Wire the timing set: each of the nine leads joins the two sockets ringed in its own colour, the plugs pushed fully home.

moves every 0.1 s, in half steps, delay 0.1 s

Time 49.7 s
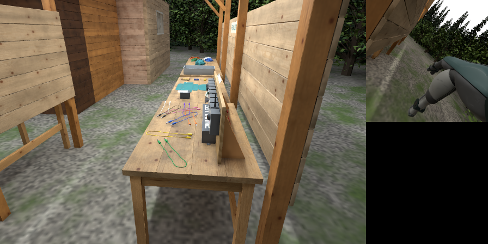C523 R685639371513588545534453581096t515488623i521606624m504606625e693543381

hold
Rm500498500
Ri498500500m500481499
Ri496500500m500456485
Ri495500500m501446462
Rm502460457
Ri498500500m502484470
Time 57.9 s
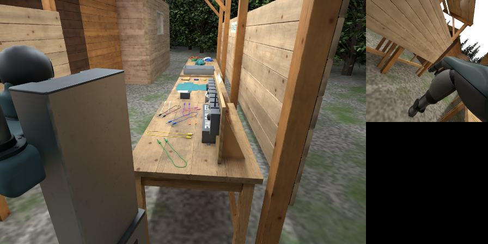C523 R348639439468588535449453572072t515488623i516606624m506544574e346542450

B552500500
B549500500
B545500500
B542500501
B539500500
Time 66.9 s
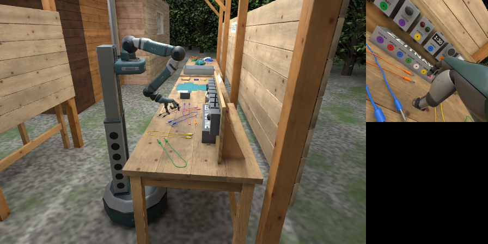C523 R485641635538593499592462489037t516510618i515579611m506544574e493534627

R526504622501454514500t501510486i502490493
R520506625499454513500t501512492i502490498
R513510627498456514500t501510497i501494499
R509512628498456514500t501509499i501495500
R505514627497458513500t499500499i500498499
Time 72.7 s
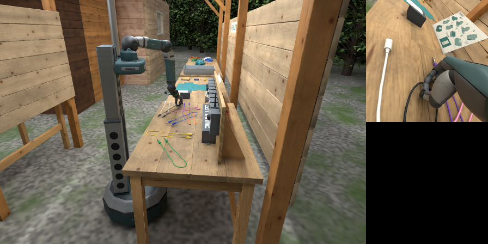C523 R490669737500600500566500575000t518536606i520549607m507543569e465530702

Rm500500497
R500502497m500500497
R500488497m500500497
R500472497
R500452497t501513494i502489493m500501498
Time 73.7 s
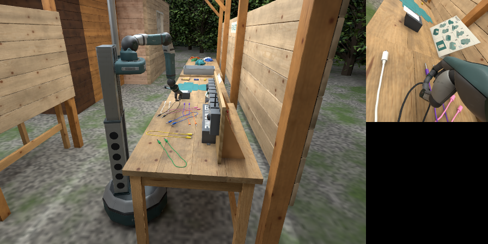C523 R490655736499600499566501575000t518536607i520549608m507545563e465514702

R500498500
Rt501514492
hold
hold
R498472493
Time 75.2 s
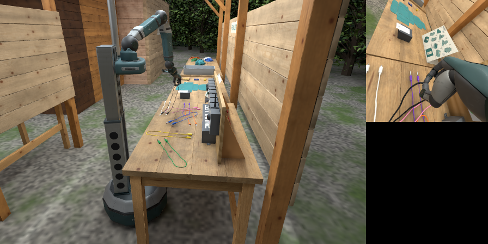C523 R487611728499600499568502574000t518536607i520549608m507545563e455473688

R496416478
R496418478499504501500
R497420476499504501500
R500420476
R500420476500504500500
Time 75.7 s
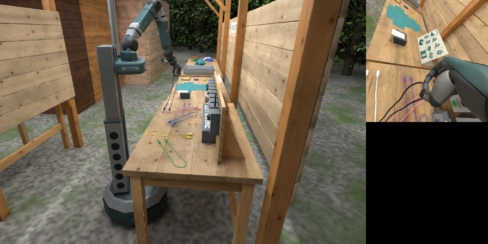C523 R486592722499600499570502571000t518536607i520549608m507545563e445456675

R501418477500504500500
R503418479500504500500
R503426481499504501500
R503440484
R502464491
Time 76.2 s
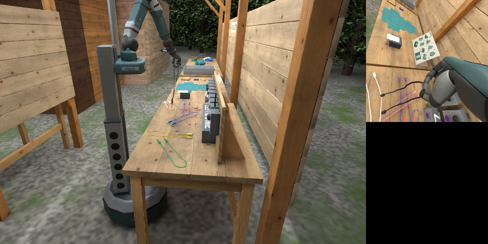C523 R486571717499600499573502569000t518536607i520549608m507545563e433445660

R501486496500500500500
hold
hold
hold
hold
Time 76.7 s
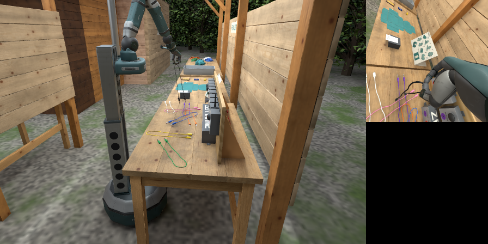C523 R486569716499600499573502569000t518536607i520549608m507545563e431444659

hold
hold
hold
hold
hold
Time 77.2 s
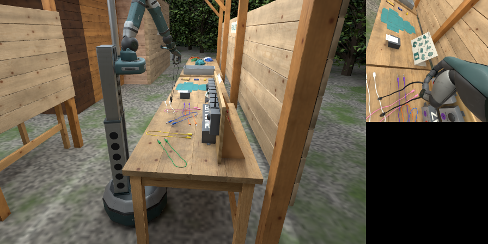C523 R486569716499600499573502569000t518536607i520549608m507545563e431444659

hold
hold
hold
hold
hold
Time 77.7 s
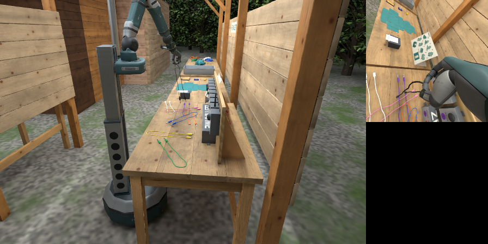C523 R486569716499600499573502569000t518536607i520549608m507545563e431444659

hold
hold
hold
hold
hold
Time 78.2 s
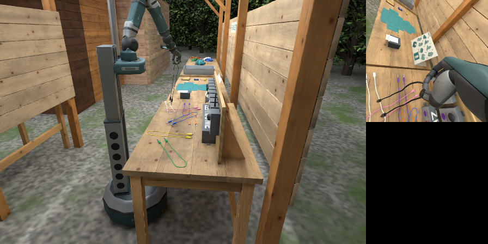C523 R486569716499600499573502569000t518536607i520549608m507545563e431444659

hold
hold
hold
hold
hold
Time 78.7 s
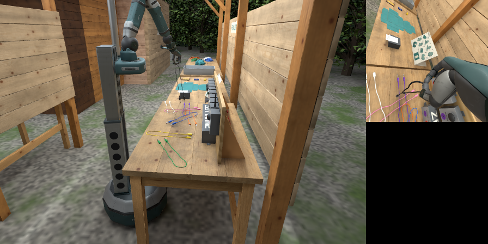C523 R486569716499600499573502569000t518536607i520549608m507545563e431444659

hold
hold
hold
hold
R505500486500504500500
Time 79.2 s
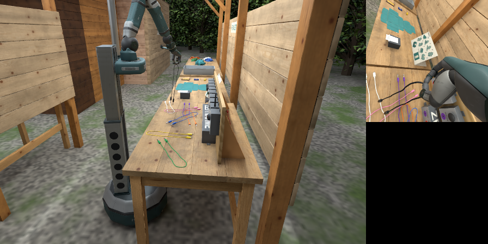C523 R486569716499600499573502569000t518536607i520549608m507545563e431444659

R511500470499508501500
R517500454497512503500
R521500446497514503500
R526502440497516503500
R530502436497518503500
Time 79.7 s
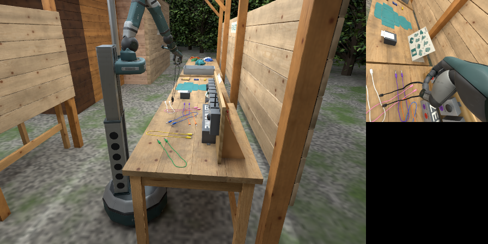C523 R490569707497600498578504562000t518536607i520549608m507545563e432443655

R534502423497522503500
R534502407497526503500
R533502390496530504500
R530502379495532506500
R525502370496536507500
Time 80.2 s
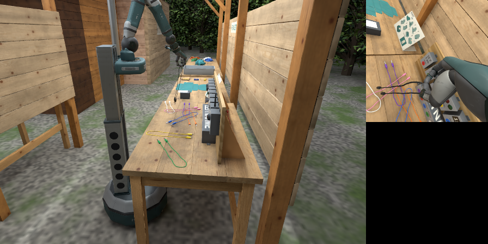C523 R498570682492600497591509540000t518536607i520549608m507545563e432442648

R520504366496538507500
R517502363496538507500
R516502362496538507500
R507504359496538507500
R497504361498540509500
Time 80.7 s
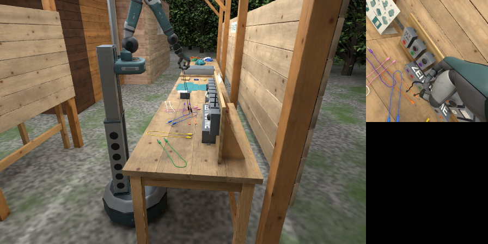C523 R501571650484599499598516508000t518536607i520549608m507545563e432441640

R483504365498540509500
R472504368499538510500
R463504373499538510500
R457502376501538508500
R452502380502538510500
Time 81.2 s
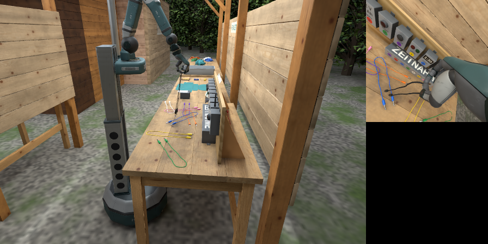C523 R494572620477597507594524475000t518536607i520549608m507545563e430441632

R445504381503538511500
R439506387503538511500
R437506393505538510500
R433506403503536508500
R428508412503534508500
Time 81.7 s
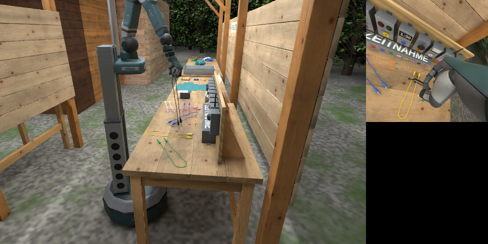C523 R482573597473595518579533449000t518536607i520549608m507545563e428441625

R426508421503532505500
R428508428503532505500
R428512431502532504500
R429514429501532501500
R431516433500530500500
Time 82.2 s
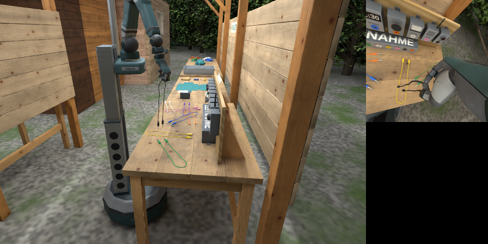C523 R463576578477593530558538428000t517536607i520549608m507545563e425442618

R435516437497526500500
R440518441496524499500
R447520445493522496500
R453522448490520496500
R459522450487518494500
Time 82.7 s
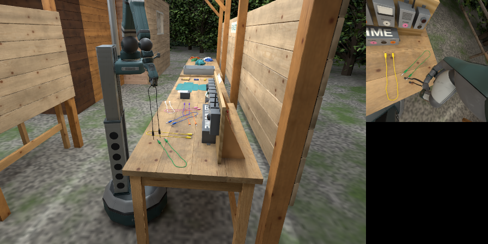C523 R451580565485594531543534416000t517536607i520549608m507545563e423444609

R464524450484516494500
R470526449483512493500
R474528451481510494500
R479528452481510494500
R482522460483508495500
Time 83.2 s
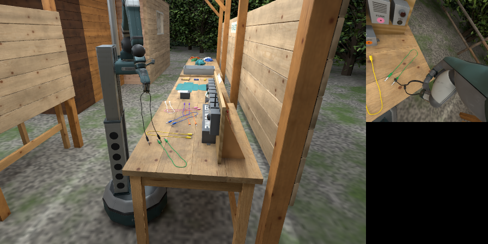C523 R444587551494598517533518407000t517536607i520549608m507545563e423449599

R486514471486506495500
R492512476486504495500
R497512479486502495500
R500512479486502495500
R500512482487502497500
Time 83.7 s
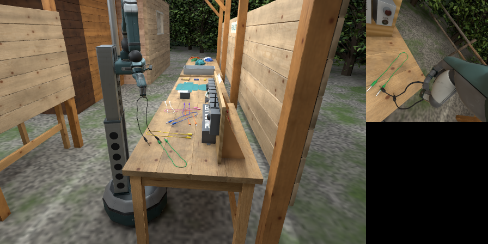C523 R442591544498600506530506405000t517536607i520549608m507545563e423453592

R499508489
hold
hold
hold
hold
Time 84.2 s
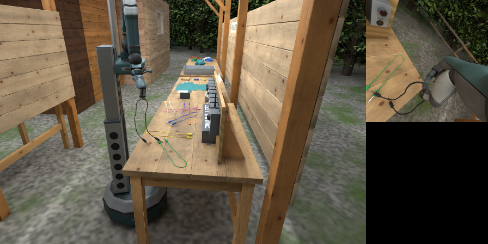C523 R442592542499600502530502405000t517536607i520549608m507545563e424454590

R501500499
hold
hold
hold
hold
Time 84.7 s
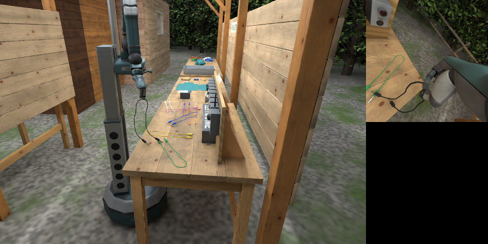C523 R443592542500600502530502405000t517536607i520549608m507545563e424454590

hold
hold
hold
hold
hold
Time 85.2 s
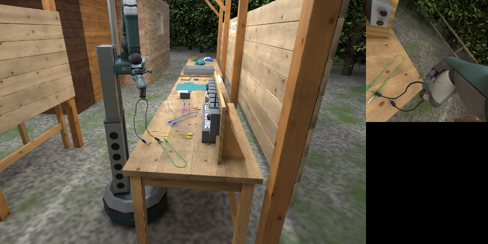C523 R443592542499600502530502405000t517536607i520549608m507545563e424454590

hold
hold
R492492506506502502500
R484486515510504504500
R480482520514504505500
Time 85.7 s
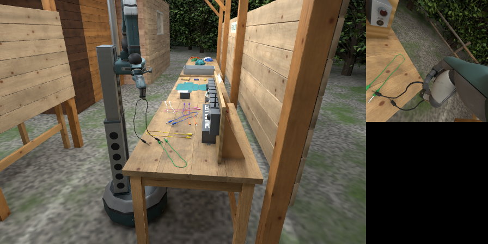C523 R441591543499600505529505404000t517536607i520549608m507545563e422452592

R480482520514504505500
R483482519514504505500
R486484522516502503500
R490488523517500505500
R492490525514500505500
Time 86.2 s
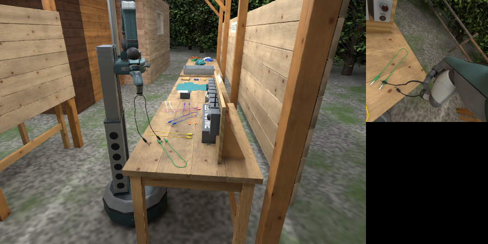C523 R437587549495598517526518405000t517536607i520549608m507545563e419448599

R497492524514498505500
R499494526514498505500
R500496527514498505500
R500496527513498503500
R502496525513498503500
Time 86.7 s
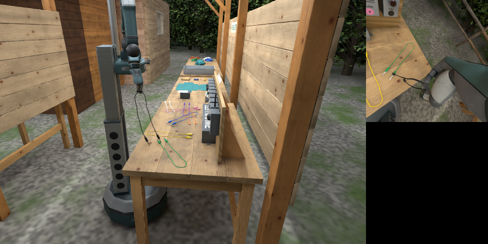C523 R436585557491595530527532409000t517536607i520549608m507545563e419446603

R500496524513498503500
R500498516509498502500
hold
R501500501
hold
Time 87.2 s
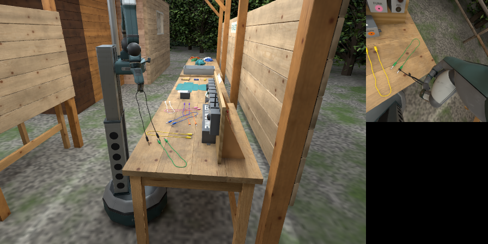C523 R436584560489593536527537411000t517536607i520549608m507545563e419446604

hold
hold
hold
hold
hold
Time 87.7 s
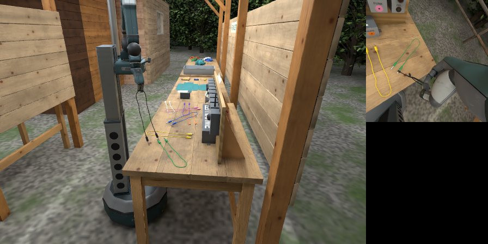C523 R436584561489593536527537411000t517536607i520549608m507545563e419446604

hold
hold
hold
hold
hold
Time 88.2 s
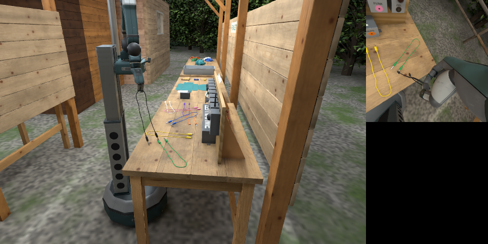C523 R436584561489593536527537411000t517536607i520549608m507545563e419446604

hold
hold
hold
hold
R508498497497498500500
R515496495496496499500
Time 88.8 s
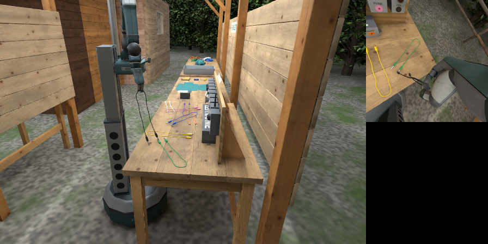C523 R437584560489593535528536411000t517536607i520549608m507545563e419446604

R519494493494494498500
R519494493494494498500
R519494493493496496500
R519494493493496496500
R521490495493494496500
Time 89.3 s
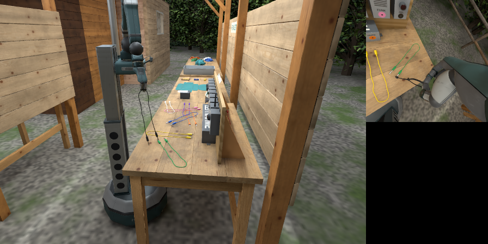C523 R441583558490595529532531411000t517536607i520549608m507545563e421446605

R525486493493492496500
R527482494493494496500
R525482496494494498500
R521484497496494499500
R514486499497496497500
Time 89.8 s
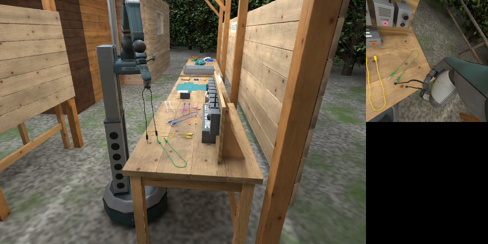C523 R448579556490597523538525411000t517536607i520549608m507545563e421444609

R506488502500498500500
R500490506503500500500
R496490507504500501500
R491490508506502502500
R485492511509502502500
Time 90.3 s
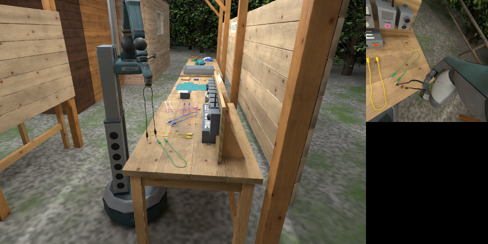C523 R447576558489596526538528412000t517536607i520549608m507545563e420443612

R484494512510504504500
R480498514510504504500
R478504513510506504500
R479510508507504504500
R483512504506504502500
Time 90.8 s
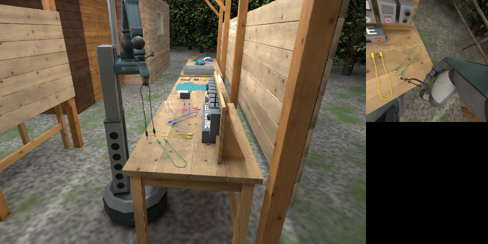C523 R442577561487593533533536413000t517536607i520549608m507545563e419443612

R486514501504504501500
R487514499
R487514497500504500500
R488516492
R494518486496504499500
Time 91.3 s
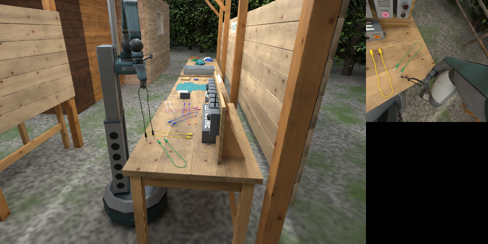C523 R439581561488593535530537412000t517536607i520549608m507545563e419444608

R497520479491504498500
R499520477490502496500
R499518477490502496500
R499514480491502498500
R499510483491502498500
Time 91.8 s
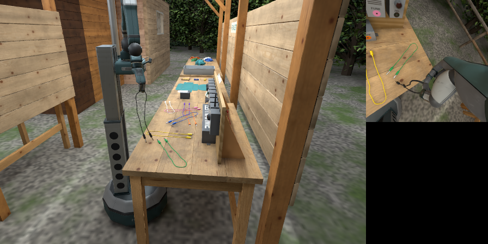C523 R439585555491596528529529409000t517536607i520549608m507545563e420447602

R500506484491502498500
R499506486491502498500
R499506486493502499500
R499506486494502498500
R499502489496500499500
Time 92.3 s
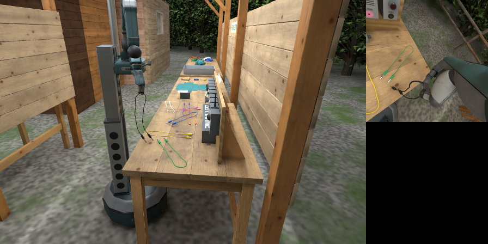C523 R439587551493597522528523407000t517536607i520549608m507545563e420448599

hold
hold
hold
hold
hold
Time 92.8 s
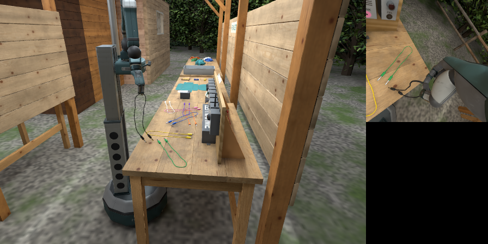C523 R439587551493597521528522407000t517536607i520549608m507545563e420448599

hold
R500508473494504498500
R498516445490506496500
R497522422486506495500
R496524414483506495500
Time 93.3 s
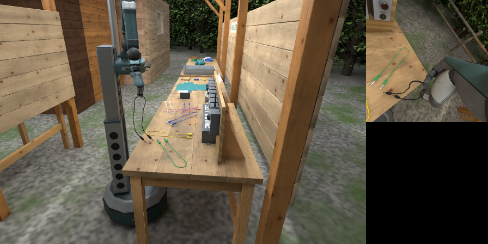C523 R439590539496599514525515404000t517536607i520549608m507545563e421452593

R498528412483506495500
R498530412484506497500
R498536415486506498500
R496542417489504498500
R498550421493504499500
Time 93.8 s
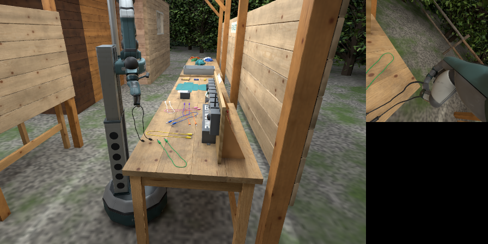C523 R439600516499600503521503402000t517536607i520549608m507545563e422464578

R498556424496504499500
R498560426
R500560428497502500500
R501560429497502500500
R503562430
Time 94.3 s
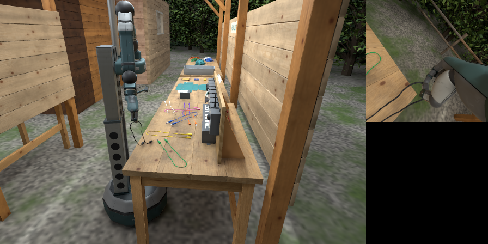C523 R439613499499600502519502402000t517536607i520549608m507545563e423481565

R502568435499502499500
R502574440
R502576446500502500500
R503578449
R503578449
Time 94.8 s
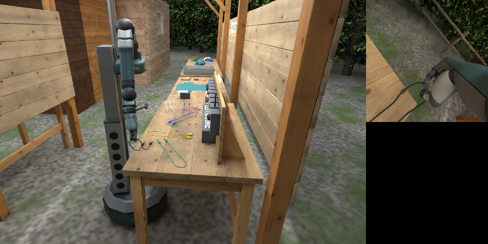C523 R440634482499600503517503402000t517536607i520549608m507545563e423504556

R505578449497500500500
R506574454496500499500
R505572464
R504566471496500499500
R503560479496500499500
